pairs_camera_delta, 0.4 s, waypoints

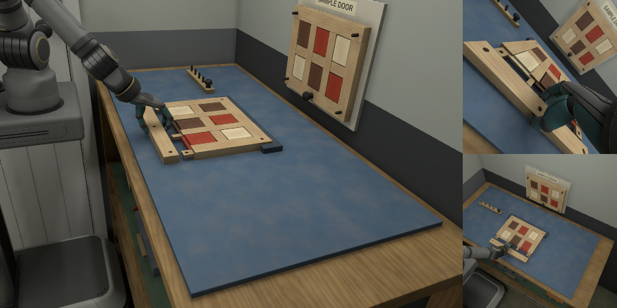R -202 -65 1002, -3 86 51, 92 -17 35, 30, tips 13 24 104, 18 66 105, 4 67 105. Base. Camera 482, 6 -87 -49

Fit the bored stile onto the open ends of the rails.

position x=+3 y=+2 z=+2 rotation rx=-0.1 ry=+0.0 rz=+0.0 grip=-15 thumb thumb_x=+1 thumb_y=+13 thumb_z=-4 index index_x=-1 index_y=-10 index_z=-1 middle middle_x=+0 middle_y=-2 middle_z=-1 | base forward=+0 left=+0 turn_left=+0.0
